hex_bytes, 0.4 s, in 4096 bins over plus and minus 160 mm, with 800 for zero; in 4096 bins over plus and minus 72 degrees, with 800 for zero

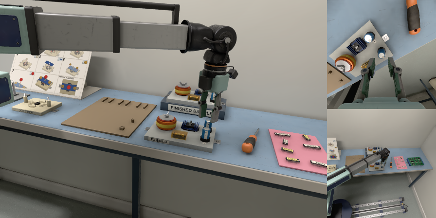R 155 284 665, 0 100 0, 66 0 -75, 34. Base. Camera 388, 2 38 93, 100 -6 0

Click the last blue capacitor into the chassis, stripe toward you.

7FE8029F17F780B800A55800800800
